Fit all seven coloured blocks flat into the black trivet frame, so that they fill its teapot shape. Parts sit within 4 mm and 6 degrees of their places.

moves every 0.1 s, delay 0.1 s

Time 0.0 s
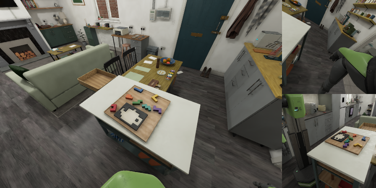C545 R610633243500600500575500566096t515488623i521606624m504606625r487607622e611520198 E549545

hold
Rm500498500
Ri498500500m500481499r500489501
Ri496500500m500456485r500458494
Ri495500500m502444462r502436467
Rm502457456r503447447
Ri498500500m502481467r502475456
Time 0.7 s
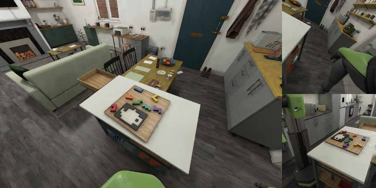C545 R610633243500600500575500566074t515488623i516605624m505548592r489544593e611520198 E549545

Rr501496477
Rm500499493r500499493
Rm500500496r500500495
Rr500501496 B500500504
B499500514
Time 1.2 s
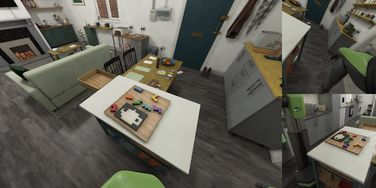C545 R610633243500600500575500566072t515488623i516605624m506544575r490540567e611520199 E549545

B497500528
B495500542
R499499502 B494500554
B493500563
B493500570
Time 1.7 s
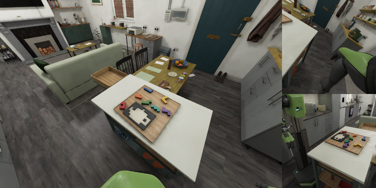C545 R610633243500600500575500566072t515488623i516605624m506544575r490540566e611520199 E549545

B492499574
B492499575
B492499573
B493499568
R500500500 B494500562
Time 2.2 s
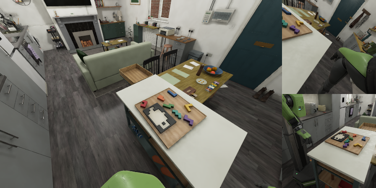C545 R610633243500600500575500566072t515488623i516605624m506544575r490540566e611520199 E549545

B495500553
B496500542
B497500529
R500500499 B498500514
R500500498 B499500506
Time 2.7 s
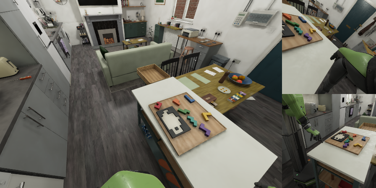C545 R610633243500600500575500566072t515488623i516605624m506544575r490540566e611520199 E549545

B500500507
B500500516
B500500525
B500500534
R499500502 B500500542
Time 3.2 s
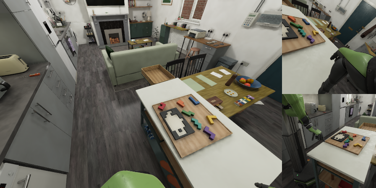C545 R610633243500600500575500566072t515488623i516605624m506544575r490540566e611520198 E549545

B500500549
R500500501 B500500555
B500500561
B500500566
B500500571
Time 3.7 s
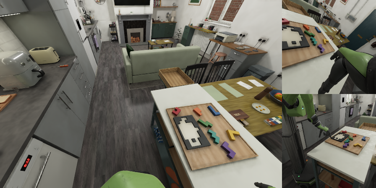C545 R610633243500600500575500566072t515488623i516605624m506544575r490540566e611520199 E549545

B500500576
B500500579
B500500581
R499499501 B500500582
B500500584
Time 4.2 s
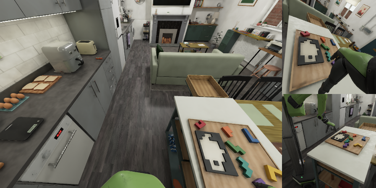C545 R610633243500600500575500566072t515488623i516605624m506544575r490540566e611520200 E549545

B500500584
B500500583
R500500500 B500500580
B500500578
B500500574
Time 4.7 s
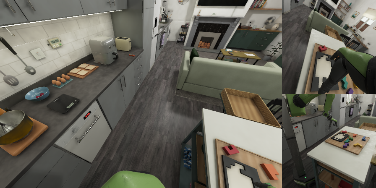C545 R610633243500600500575500566072t515488623i516605624m506544575r490540566e611520200 E549545

B500500570
B500500564
B500500559
B500500552
R500500499 B500500546
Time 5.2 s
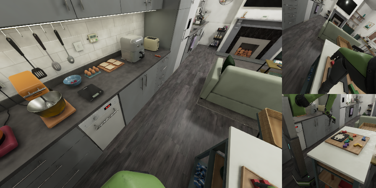C545 R610633243500600500575500566072t515488623i516605624m506544575r490540566e611520200 E549545

B500500538
B500500530
B500500522
R500499499 B500500514
hold
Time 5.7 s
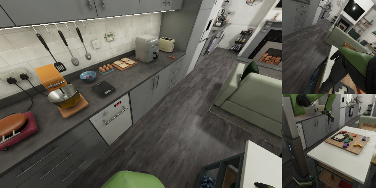C545 R610633243500600500575500566072t515488623i516605624m506544575r490540566e611520199 E549545

R500500499
hold
hold
hold
E499500
E487501
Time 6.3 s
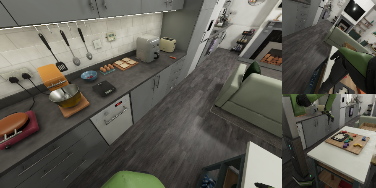C545 R610633243500600500575500566072t515488623i516605624m506544575r490540566e611520199 E548545

E465502
E436504
E407506
E380508
E358510
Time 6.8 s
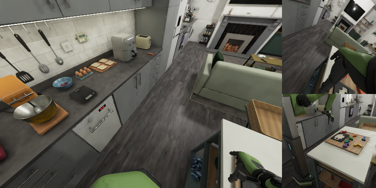C546 R598633280500600500547500588072t515488623i516605624m506544575r490540566e615520239 E528546

E342511
E333511
E332511
E339510
E352510
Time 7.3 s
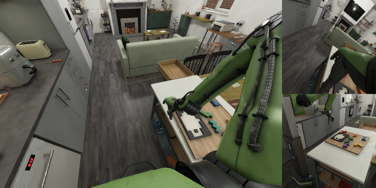C549 R525632337500600500463500593072t515488623i516605624m506544575r490540566e568519324 E478550

E373509
E399507
E429505
hold
hold
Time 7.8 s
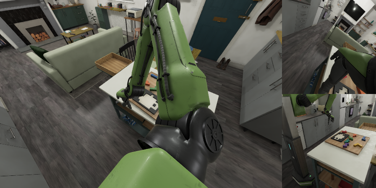C551 R468631336500600500421500561072t515488623i516605624m506544575r490540566e512518345 E448552

hold
hold
hold
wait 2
R506502511502504502500t500505501i499495501
R513503523504508504500t500512501i499489501
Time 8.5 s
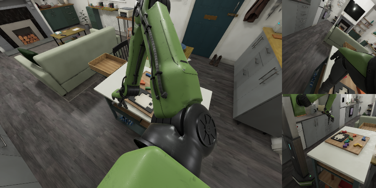C551 R466631335500600500420500560072t515488623i516605624m506544575r490540566e512519347 E447552

R521504534505511506500i500489501
R527504542506514507500t500513500i500487500
R531505547507517508500t500513500i500487500
R532504549508518507500t500514500i500487500
R532504550509519507500t500514500i500487500
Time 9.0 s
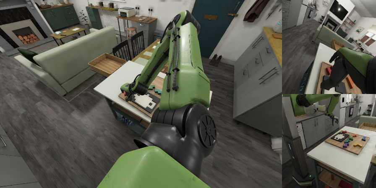C551 R479634357489599512439483577043t515507624i515585625m506544575r490540566e552540347 E447552

R532505551509520506500t500504500i500496500
R531507551509521506500t501517498i502483498m500500497r500500498
R528508553509522505500t500502500i500496500m500500499r500499500
R523509553507523503500t500502500r500500501
R519508555505524502500r500500501
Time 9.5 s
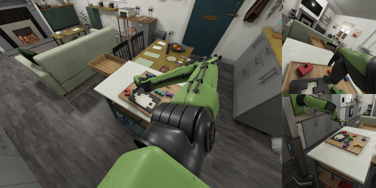C551 R495637386488594533474465590020t515522624i516570625m506544573r490540565e575578330 E447552

R516507558502525501500m500500501
R515504561500525501500
R516502562497525500500t500501500
R519499562494525500500
R520496556492523501500
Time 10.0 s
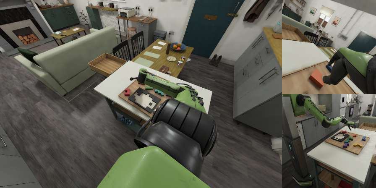C551 R504643417503594533517467593024t515519624i515573625m506544574r490540566e551604329 E447552

R521494550491521503500
R523491542490518504500
R524490535490516505500
R524489527491513506500
R524489519492511507500
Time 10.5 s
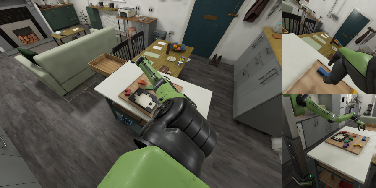C551 R514641439504599511549488586024t515520624i515573625m506544574r490540566e526592343 E447552

R521489512494509507500
R516491507496506506500
R510495503498503503500
hold
R501499500500501500500
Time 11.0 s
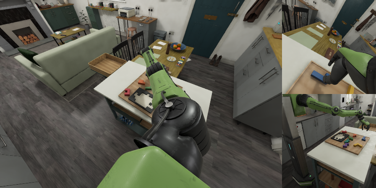C551 R522637443495600502559501581024t515520624i515573625m506544574r490540566e521579349 E447552

hold
hold
hold
R500503500
R500509500e500509500
R500518500e500519500
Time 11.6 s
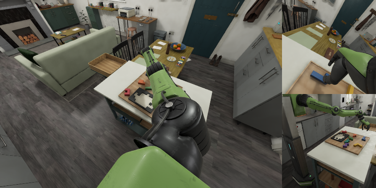C551 R522637443495600503559501581024t515520624i515573625m506544574r490540566e521579349 E447552

R499524501e500524500
R500526501e500523500
R500526500e499523500
R499522500e500523500
R499516500e501521500
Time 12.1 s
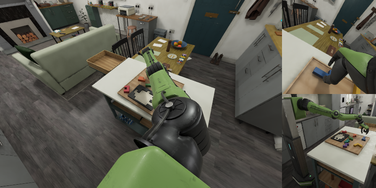C551 R522638443495600503559501581024t515520624i515573625m506544574r490540566e521581349 E447552

R500508500
hold
hold
hold
hold
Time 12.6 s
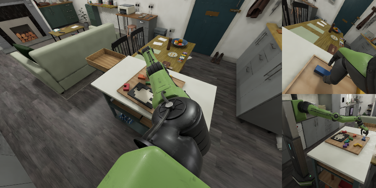C551 R522637443495600503559501581024t515520624i515573625m506544574r490540566e521579349 E447552

R500504501501500500500
R501508503502500501500
R502512504503499502500
R501514504504499502500
R501515502504500502500
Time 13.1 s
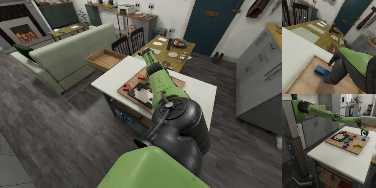C551 R522641444493600506559499581024t515520624i515573625m506544574r490540566e520579349 E447552

R501515500503500502500
R500512500502500502500
R500508500502500501500
R500504500
hold
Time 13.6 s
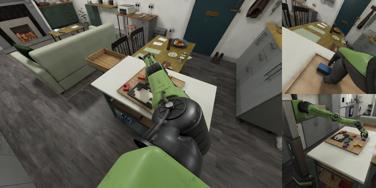C551 R523647445490599511559497581024t515520624i515573625m506544574r490540566e520581348 E447552

hold
hold
Rt500508500i500492500
Rt500511500i500489500
Rt500511500i500488500
Rt500505500i500494500
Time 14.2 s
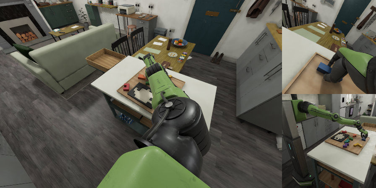C551 R522648445490599511559497581010t515529624i515564626m506544574r490540566e520581348 E447552

Rt500503499i500496499m500500499r500500499
Rt500508497i501491497m500500497r500500497
Rt501512496i502488495
Ri502489496m500500497r500500497
Rt501513497i502488497m500500497r500500497
Ri502488497m500500497
Rm500500497r500500497
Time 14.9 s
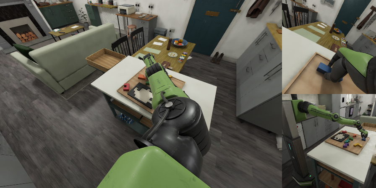C551 R523648445490599511559497581008t515530624i516563625m506544570r490540562e520581348 E447552

R500500500m500500497r500501497
hold
R500497500m500500497r500501497
R500491500e499490501
R500482500m500500497r500501498e499481501
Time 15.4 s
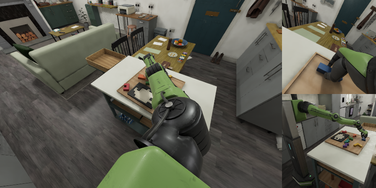C551 R523647445490599510559497581008t515530624i516563625m506544566r490541557e520579348 E447552

R500476499e500477500
R500474499e500476500
R500476499e500477500
R500482499e499479500
R500491499
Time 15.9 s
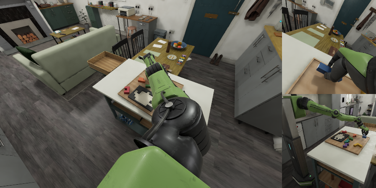C551 R523647445490599511559497581008t515530624i516563625m506544563r490542556e520579348 E447552

hold
hold
hold
hold
R496500497500501499500
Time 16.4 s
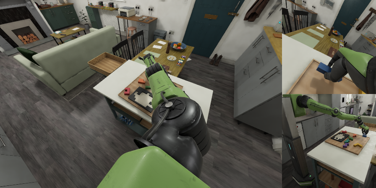C551 R523647445490599510559497581008t515530624i516563625m506544563r490542556e520581348 E447552

R491502492499502497500
R485504485499502496500
R482504479499502495500
R481504471500502495500
R481502464501502496500
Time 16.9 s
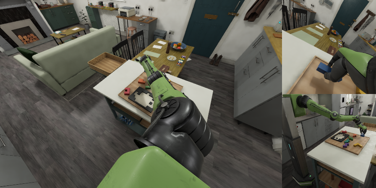C551 R517649437497600509561494579008t515530624i516563625m506544563r490542556e526596341 E447552

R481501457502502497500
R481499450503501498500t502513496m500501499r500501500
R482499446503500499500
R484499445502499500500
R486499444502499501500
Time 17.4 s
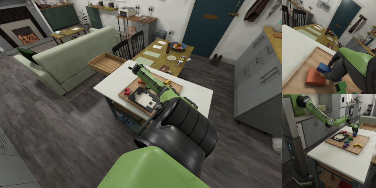C551 R508649412502599515562487577009t516530624i516563625m506545563r490543556e542609328 E447552

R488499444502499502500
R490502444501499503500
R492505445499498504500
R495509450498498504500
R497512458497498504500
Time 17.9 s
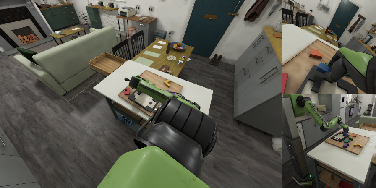C551 R503650382497599517561489579009t516530624i516563625m506545562r490543556e556613317 E447552

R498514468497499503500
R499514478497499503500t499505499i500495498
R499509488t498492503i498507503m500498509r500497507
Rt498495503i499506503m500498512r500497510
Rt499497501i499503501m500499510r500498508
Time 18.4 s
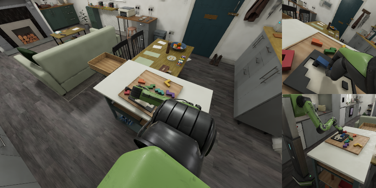C551 R503656369492599513560494580000t516538623i516556624m506543567r490541559e560615311 E447552

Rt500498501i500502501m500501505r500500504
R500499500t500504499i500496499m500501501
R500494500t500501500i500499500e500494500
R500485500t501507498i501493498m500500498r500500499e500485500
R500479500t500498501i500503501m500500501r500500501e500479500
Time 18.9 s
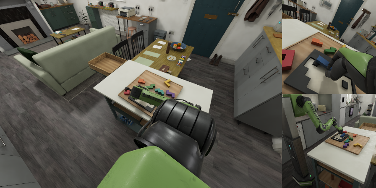C551 R503656369492599513560495580000t515537623i516556625m506544574r490540565e559614311 E447552

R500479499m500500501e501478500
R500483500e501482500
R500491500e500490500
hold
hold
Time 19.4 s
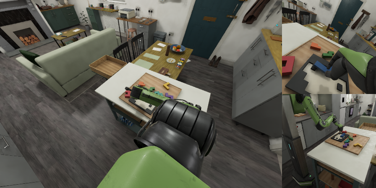C551 R503656369492599513560495580001t515536624i516559626m506544575r490540566e560615311 E447552

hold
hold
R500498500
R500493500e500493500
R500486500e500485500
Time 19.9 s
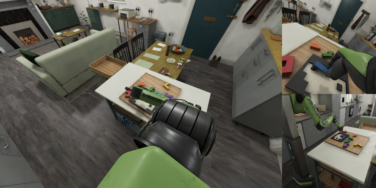C551 R503656369492599513560494580001t515536624i516559626m506544575r490540566e560615311 E447552

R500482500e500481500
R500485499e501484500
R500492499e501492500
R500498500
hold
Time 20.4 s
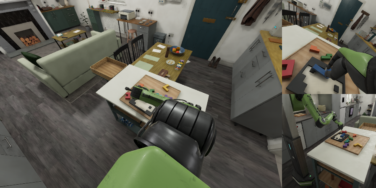C551 R503656369492599513560495580001t515536624i516559626m506544575r490540566e560615311 E447552

hold
hold
R501502501502494500500t500496500i499503500
R502505503503486500500t500488500i499512500
R504507505505480499500t500485500i499515500
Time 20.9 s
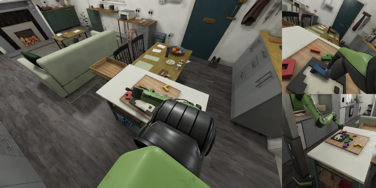C551 R504657370491599514552492585006t515532624i516562626m506544575r490540566e564613311 E447552

R504508506505476499500
R504508506505472499500t500493500
R504508506505469499500
R504507506503469498500
R503507506502469498500
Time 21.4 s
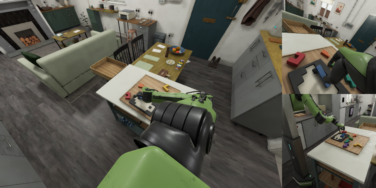C551 R506661373486598516502484599024t515520624i515574626m506544575r490540566e579594316 E447552

R503506507500468498500
R504504507498468497500
R505504506497469497500
R507505504497470497500
R511507501497473497500
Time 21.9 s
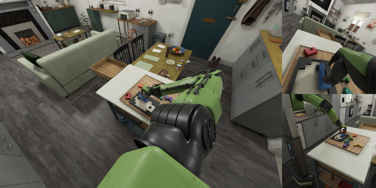C551 R509664376485599505447488584025t515519624i515574626m506544575r490540566e579572328 E447552

R514507497497477498500
R515508494498483499500
R514508493499488500500
R509505495
R503502498500498500500
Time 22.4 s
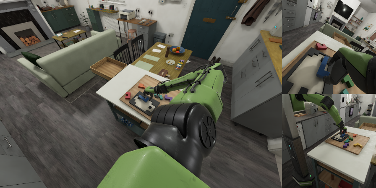C551 R516669374487599498425491565025t515519624i515574626m506544575r490540566e579569329 E447552

hold
R499500500
hold
hold
R501499502
R502499504501500501500
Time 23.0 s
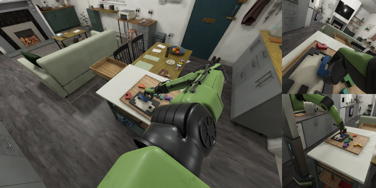C551 R516668374487599497424492565025t515519624i515574626m506544575r490540566e579569330 E447552

R502500504501499502500
R501500503501498502500
hold
R500500501500499501500
R500500500
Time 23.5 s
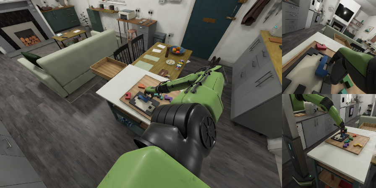C551 R516668376484599499423489563025t515519624i515574626m506544575r490540566e580571328 E447552

hold
hold
R500505500e500505501
R500513500e500512501
R500517500e500517501
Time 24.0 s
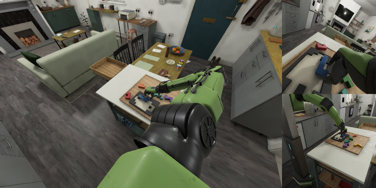C551 R517669376484599498423488563025t515519624i515574626m506544575r490540566e580571328 E447552

R499516501e500515501
R499509500e500509501
hold
hold
hold
